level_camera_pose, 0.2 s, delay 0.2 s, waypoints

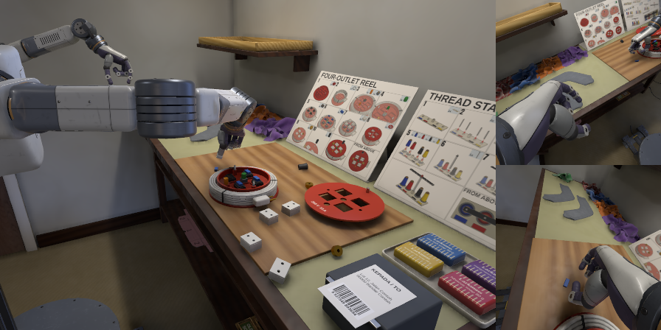R -85 368 940, -27 96 4, 5 -2 100, 15, tips 17 26 106, 17 68 108, 7 43 74, -10 41 65, -22 40 58. L -480 195 1263, 10 93 -36, -95 -2 -32, 27, tips 15 -14 124, 21 -77 125, 6 -34 76, -9 -32 67, -20 -34 61. Base. Camera 1225, 0 39 92, 100 0 0
R479592485473596504505498600015t500500500i500500500m500500500r500500500l500500500 L380549566510593464405498468027t500500500i500500500m500500500r500500500l500500500 B500500500

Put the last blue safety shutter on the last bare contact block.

R482594486500600504503496600015r500499500l501499501 L380549566510593464405498468028t499500500r500501501l501500501 B499500500
